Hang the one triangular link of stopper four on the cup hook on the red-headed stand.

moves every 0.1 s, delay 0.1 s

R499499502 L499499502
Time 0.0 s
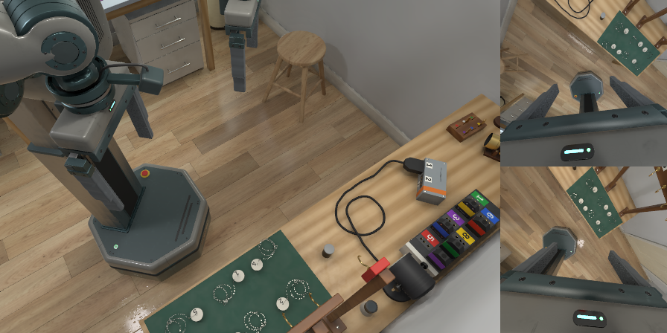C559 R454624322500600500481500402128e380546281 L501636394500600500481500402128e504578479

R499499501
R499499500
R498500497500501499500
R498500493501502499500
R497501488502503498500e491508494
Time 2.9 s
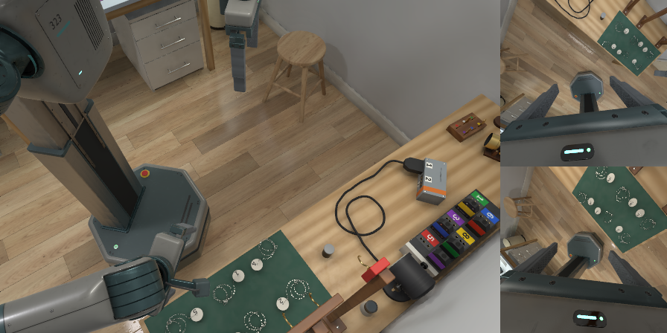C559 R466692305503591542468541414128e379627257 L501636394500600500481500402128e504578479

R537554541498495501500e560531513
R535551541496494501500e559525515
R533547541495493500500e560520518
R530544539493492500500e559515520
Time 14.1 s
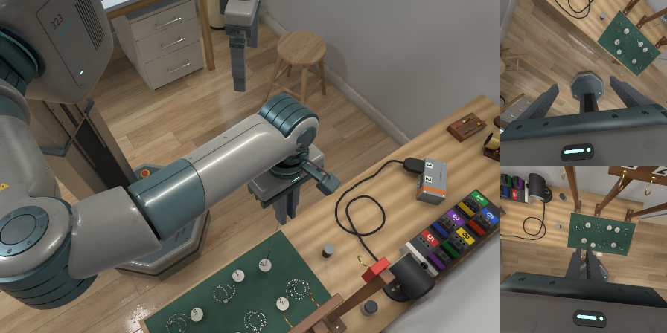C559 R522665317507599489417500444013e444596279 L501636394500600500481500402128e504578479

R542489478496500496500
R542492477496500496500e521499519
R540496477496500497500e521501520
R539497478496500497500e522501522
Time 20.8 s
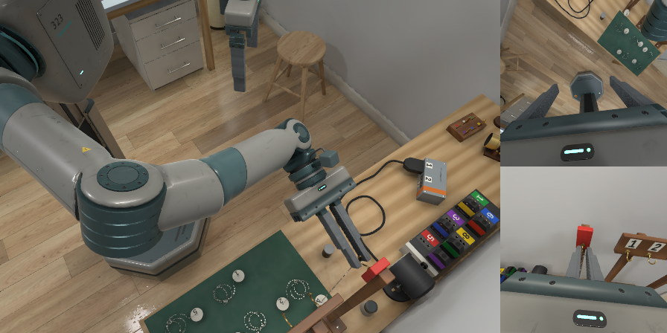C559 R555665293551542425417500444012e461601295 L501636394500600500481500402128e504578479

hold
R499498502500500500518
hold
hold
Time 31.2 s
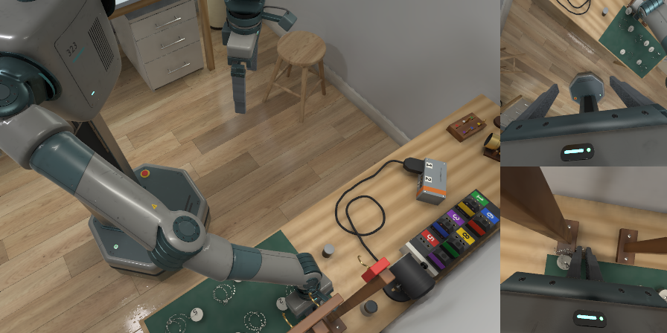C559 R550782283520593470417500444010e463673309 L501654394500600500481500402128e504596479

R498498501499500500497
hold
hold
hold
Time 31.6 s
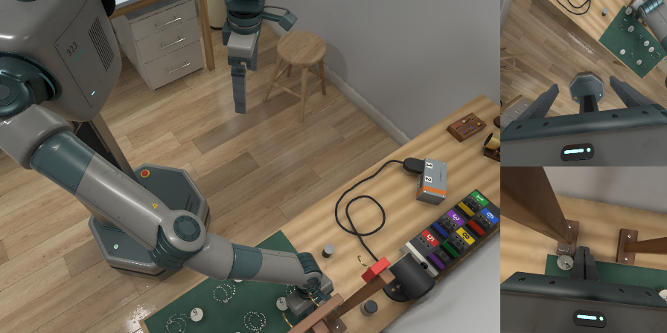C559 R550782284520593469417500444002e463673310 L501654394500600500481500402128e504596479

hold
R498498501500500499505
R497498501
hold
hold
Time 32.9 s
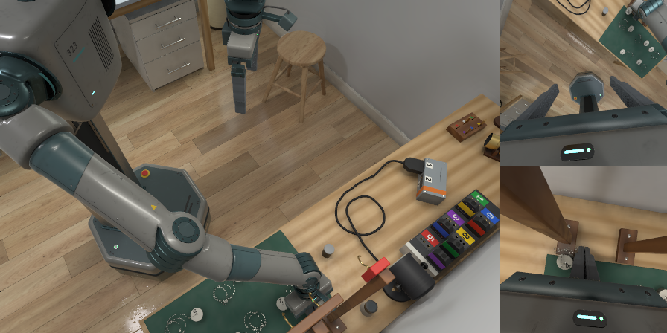C559 R549782283521593469417500444002e463673308 L501654394500600500481500402128e504596479

R498490502
R499481503
R499473505
R500463508
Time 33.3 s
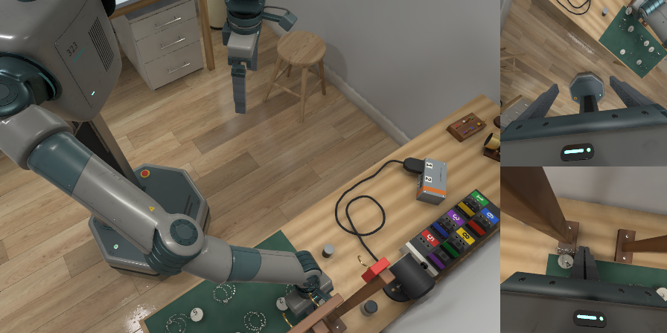C559 R549779284521593469417500444002e463671306 L501654394500600500481500402128e504596479

R502456513
R504453518
R507452522
R510455527
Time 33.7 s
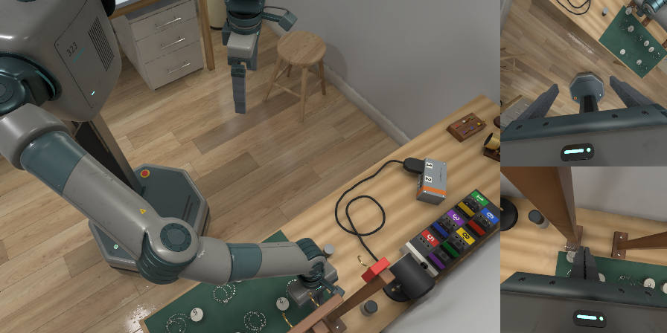C559 R551765288522593469417501444002e462661300 L501654394500600500481500402128e504596479

R511458531500501501500
R509464537501503501500
R504469540501506501500
R496478542502514500500
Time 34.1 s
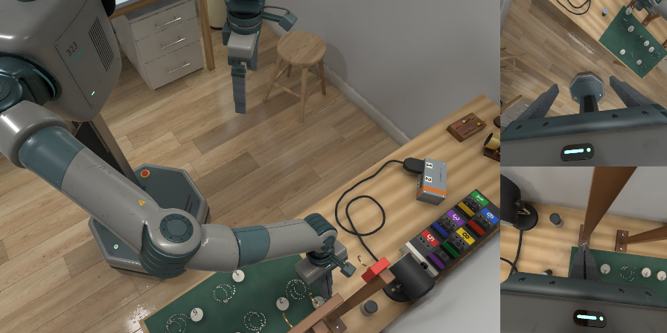C559 R555751298520593469416500446002e465652301 L501654394500600500481500402128e504596479

R488486542503522500500
R482496537504529500500
R480501532504532500500
R479506526504533500500
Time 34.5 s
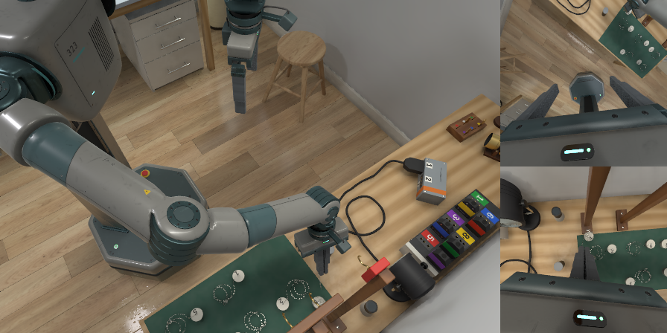C559 R551747312512594468405502469002e469649305 L501654394500600500481500402128e504596479

R480507523504533499500
R480509521504533499500
R480510520504533499500
R479512519504533500500
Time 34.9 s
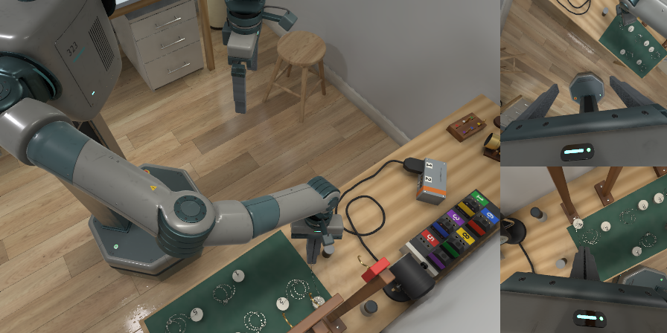C559 R545750320501595470400504509002e471652310 L501654394500600500481500402128e504596479

R479513518504532500500
R479516518504532500500
R478518517504532499500
R477522517504532499500
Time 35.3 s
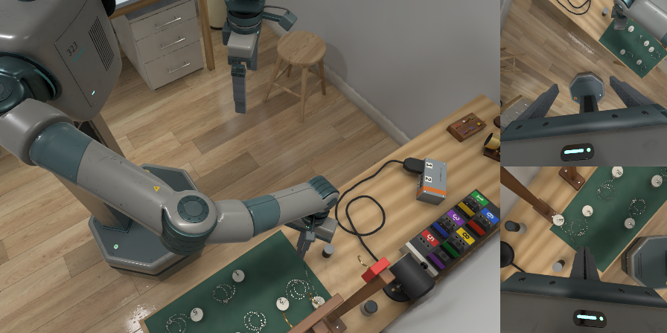C559 R538755326491597476411503546002e471656312 L501654394500600500481500402128e504596479

R476525516504531499500
R477526514504525500500
R480525511503518500500
R484519508502510500500
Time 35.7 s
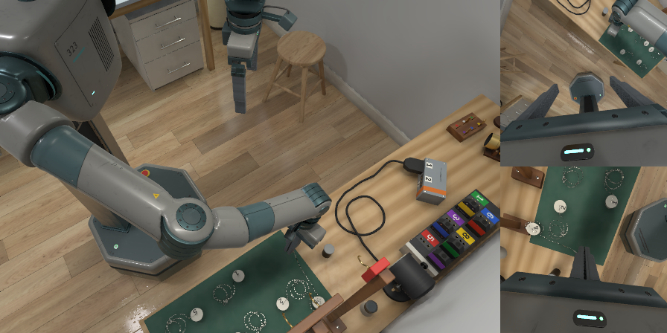C559 R531764331485598485432500574002e469663311 L501654394500600500481500402128e504596479

R489513505
R494506503
hold
hold
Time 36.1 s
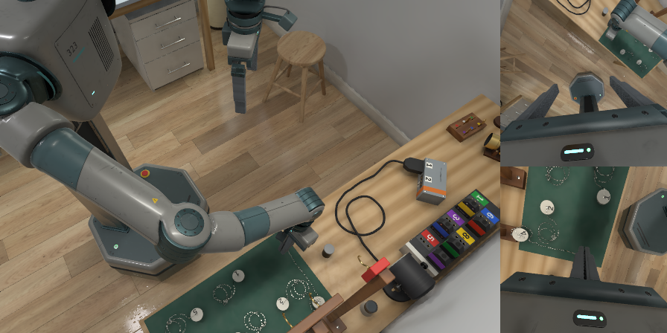C559 R527769333484598487437500578002e467666311 L501654394500600500481500402128e504596479

hold
hold
hold
R500499501
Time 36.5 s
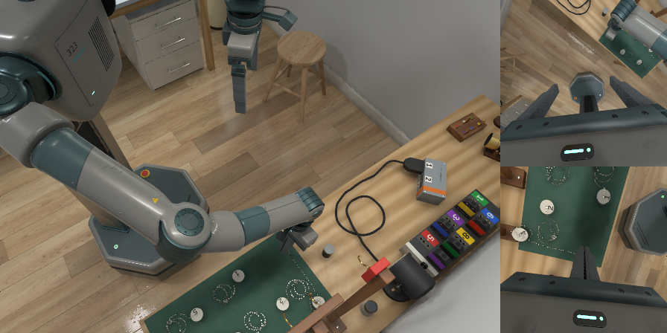C559 R527769333484598487437499578002e467666311 L501654394500600500481500402128e504596479

hold
hold
hold
hold
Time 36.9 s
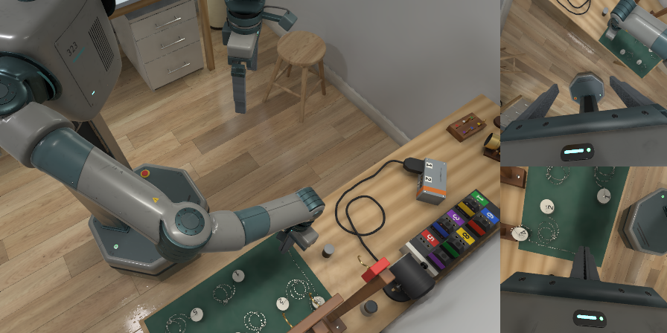C559 R528769333484598487437499578002e467666311 L501654394500600500481500402128e504596479

hold
hold
hold
hold
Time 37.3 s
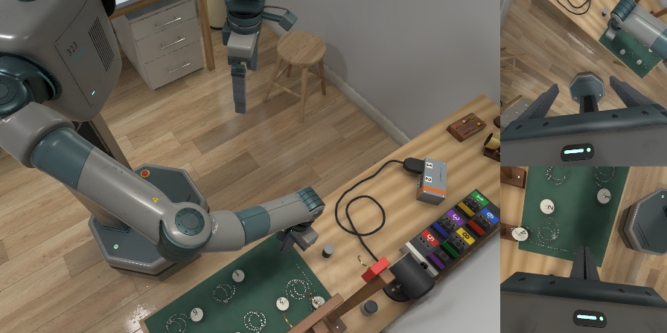C559 R528769333484598487437500578002e467666311 L501654394500600500481500402128e504596479

hold
hold
hold
hold
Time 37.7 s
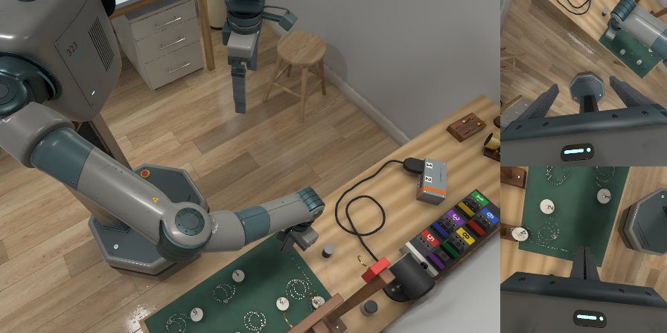C559 R528769333484598487437500578002e467666311 L501654394500600500481500402128e504596479

hold
hold
hold
hold
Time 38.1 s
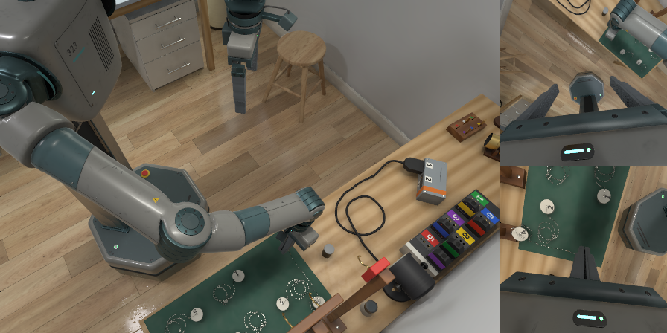C559 R528769333484598487437500578002e467666311 L501654394500600500481500402128e504596479

hold
hold
R499501501
R500504502
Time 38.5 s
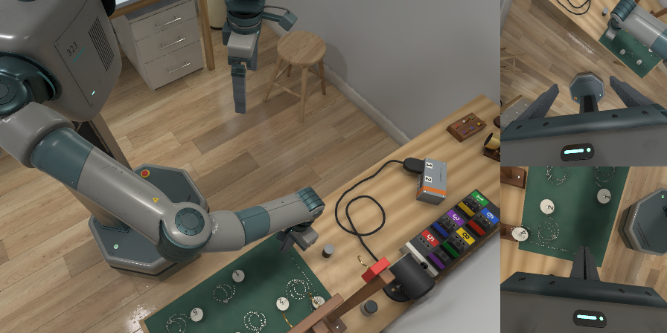C559 R528769333484598487437500578002e467666311 L501654394500600500481500402128e504596479

R502509503500501499500
R504512505500501498500
R507514507501500497500
R509514509502500497500
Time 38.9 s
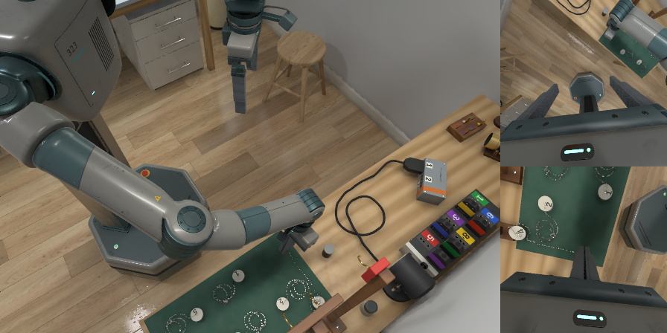C559 R529772334484598488438500578002e468668313 L501654394500600500481500402128e504596479

R510514510502500497500
R510513510502500497500
R510513511502500497500
R510512510
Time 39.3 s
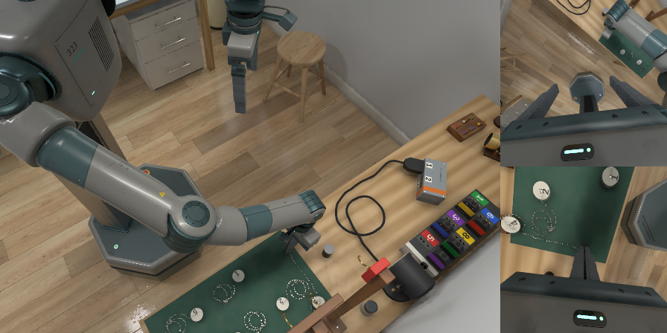C559 R533778337487599490437500578002e469672317 L501654394500600500481500402128e504596479

R508509508501500498500
R506505506
R502502503
hold
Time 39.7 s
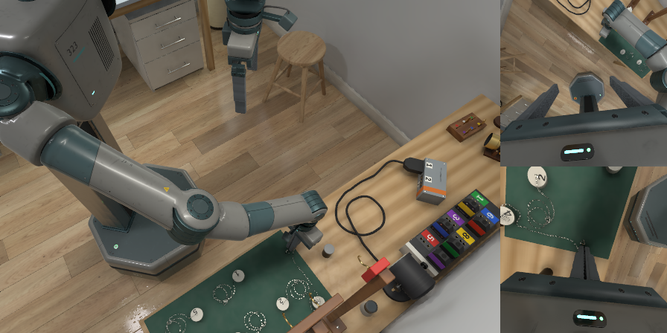C559 R536781339489599491438500578002e470675323 L501654394500600500481500402128e504596479

hold
R499499501
hold
hold
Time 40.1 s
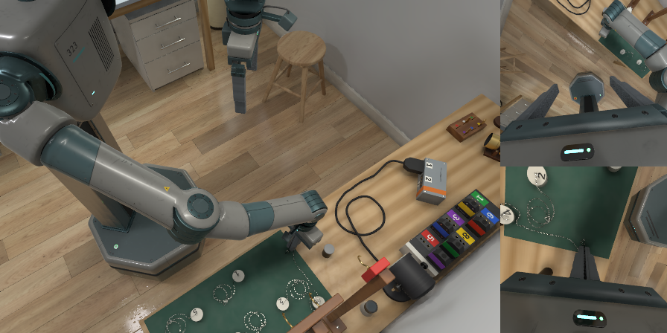C559 R536781340489599491437500578002e470675323 L501654394500600500481500402128e504596479

hold
hold
hold
hold
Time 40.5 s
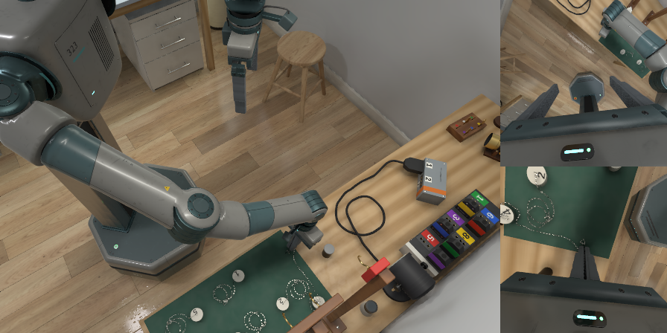C559 R536781340489599491437500578002e470675323 L501654394500600500481500402128e504596479

R498498500500500500516
hold
hold
R499499501
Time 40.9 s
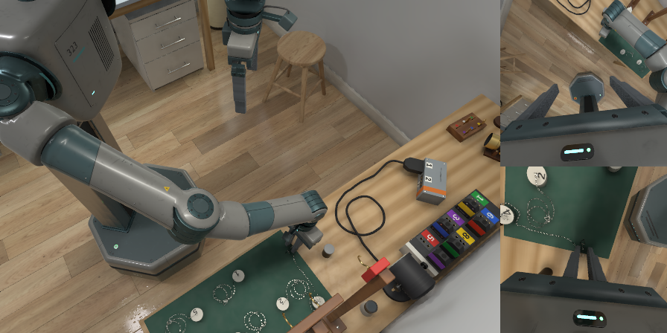C559 R536781340489599491437500578018e470675323 L501654394500600500481500402128e504596479

R499498501
R499495501
R499491500500499500500
R497486496502494498500
R494483493504488497500
R491484488506481495500
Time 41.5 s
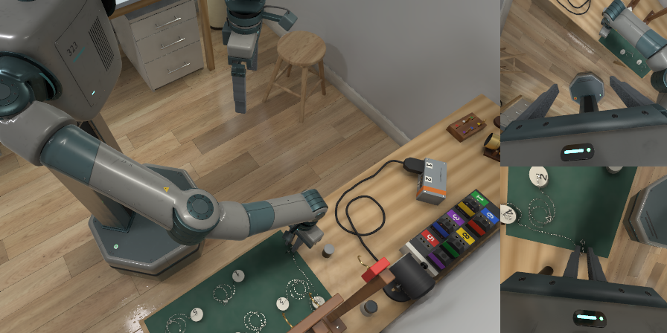C559 R536779340490599492436500577018e470674321 L501654394500600500481500402128e504596479

R489489486508478494500
R489494487507480494500
R492496491505485496500
R495497496503492498500
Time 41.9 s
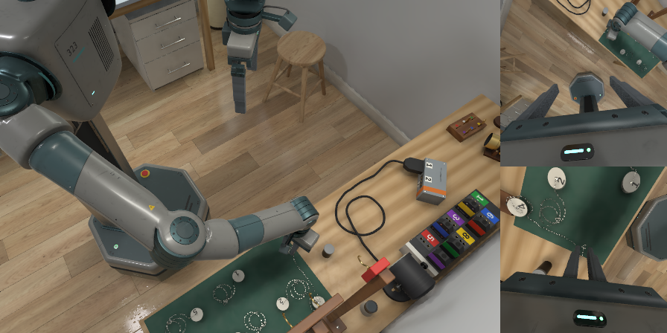C559 R533775335498600498420500560018e463670307 L501654394500600500481500402128e504596479

R498498499
hold
R499499501500500500500
hold
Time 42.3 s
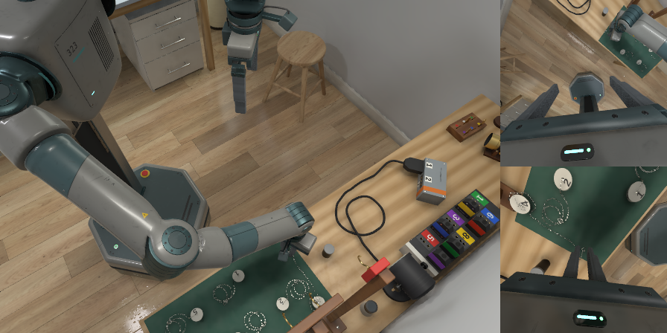C559 R532775334500600500416500554018e461670304 L501654394500600500481500402128e504596479

R499500501
R499505501
R498510501
R498515500
R498516500
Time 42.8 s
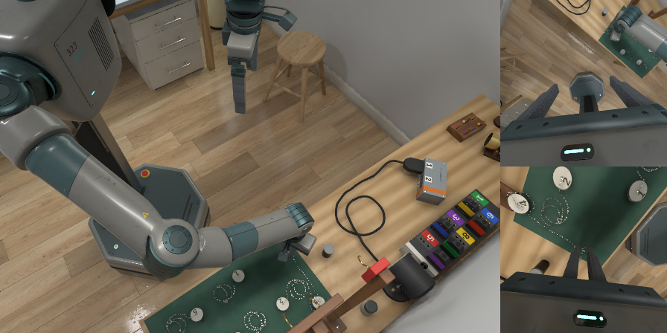C559 R532777334500600500416500554018e461671304 L501654394500600500481500402128e504596479

R499514501
R499510501
R499505501
hold
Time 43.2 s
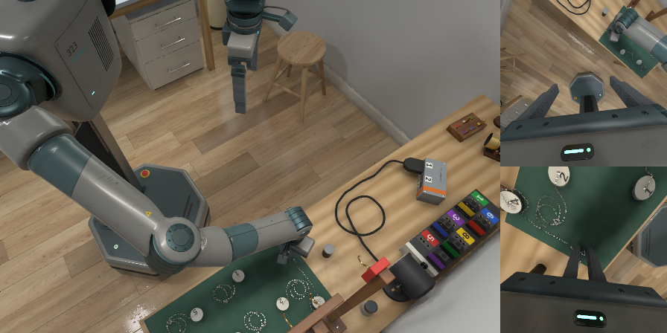C559 R532782334500600500416500554018e461674307 L501654394500600500481500402128e504596479

hold
R499501500500500500497
hold
R498501501500500500497
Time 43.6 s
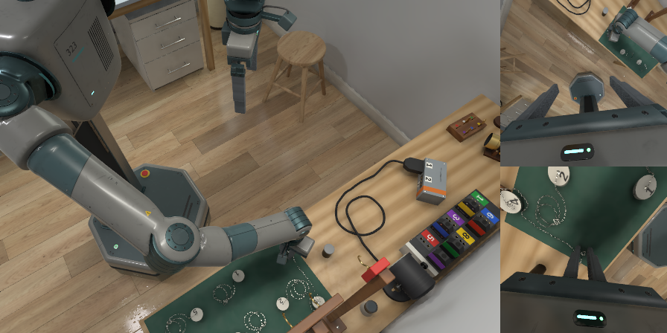C559 R532782334500600500416500554015e461674307 L501654394500600500481500402128e504596479

hold
R497501502500500501497
hold
R498501501500500501497
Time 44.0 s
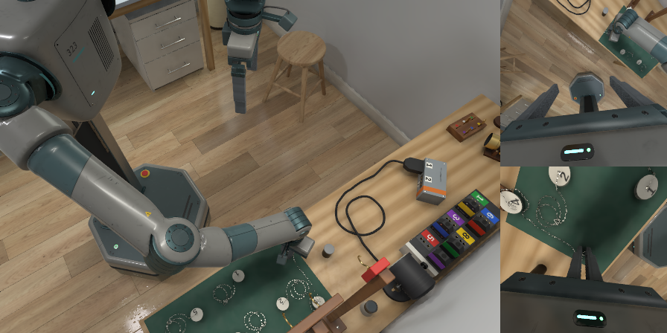C559 R532782334501600500416501554009e461674306 L501654394500600500481500402128e504596479

hold
R498501501500500500497
hold
hold
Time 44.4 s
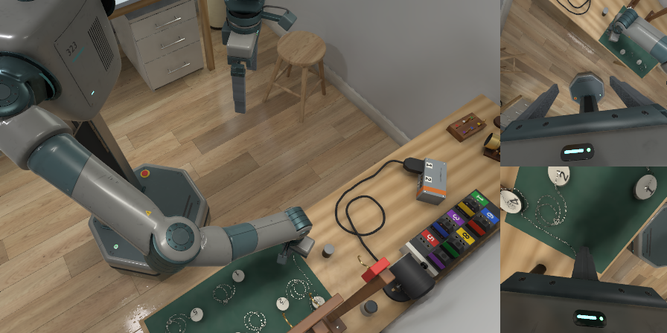C559 R532782334500600500416500554000e461674307 L501654394500600500481500402128e504596479

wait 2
R498499500
R498497500
hold
R499497501500500500517
R499497501
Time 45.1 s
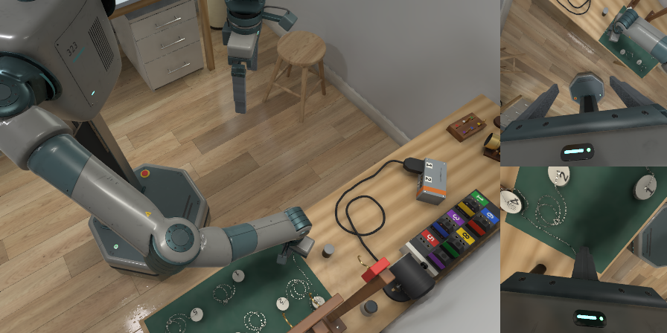C559 R532782334500600500416500554000e461674306 L501654394500600500481500402128e504596479

hold
hold
R499499501
R499501501
R499503501
